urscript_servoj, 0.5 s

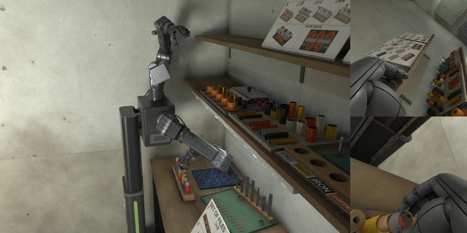R joints 58 39 -102 132 74 -54 -57, 204 -25 943, 10 11 -99, -79 62 -1, 20, tips 12 20 105, 21 52 106, 5 54 105, -9 35 47, -18 35 43. L joints 157 21 -63 80 124 -65 25, 180 -83 1701, 30 -53 -80, -18 79 -59, 81, tips 13 10 103, 18 -89 104, 3 -90 105, -11 -90 102, -24 -88 86. Torso joints 850. Base. Camera -227 -1563 1816, 23 92 -32, 97 -25 -2
servoj([1.0143, 0.6820, -1.7810, 2.2967, 1.2942, -0.9450, -0.9868]) # right
rq_move(191) # right
set_thumb([0.012, 0.020, 0.105]) # right
set_index([0.021, 0.052, 0.106]) # right
set_middle([0.005, 0.054, 0.105]) # right
set_ring([-0.009, 0.035, 0.047]) # right
set_little([-0.018, 0.035, 0.043]) # right
servoj([2.7347, 0.3673, -1.0911, 1.4032, 2.1704, -1.1322, 0.4292]) # left
rq_move(0) # left
set_thumb([0.013, 0.010, 0.103]) # left
set_index([0.018, -0.089, 0.104]) # left
set_middle([0.003, -0.090, 0.105]) # left
set_ring([-0.011, -0.090, 0.102]) # left
set_little([-0.024, -0.088, 0.086]) # left
set_torso([0.850])
set_base([0.000, 0.000, 0.0000])

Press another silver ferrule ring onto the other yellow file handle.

servoj([0.9834, 0.6650, -1.8020, 2.2386, 1.2989, -0.9338, -1.0189]) # right
rq_move(238) # right
set_thumb([0.014, 0.031, 0.102]) # right
set_index([0.020, 0.046, 0.104]) # right
set_middle([0.005, 0.050, 0.104]) # right
